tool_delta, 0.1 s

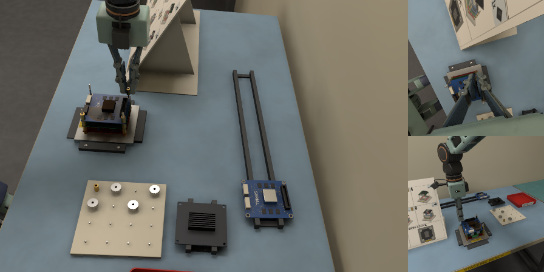R -118 583 687, 0 100 0, 100 0 -1, 8. Base. Camera 675, 7 73 68, 100 -9 0

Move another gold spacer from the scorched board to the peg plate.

R499500478500500500492 B500500500
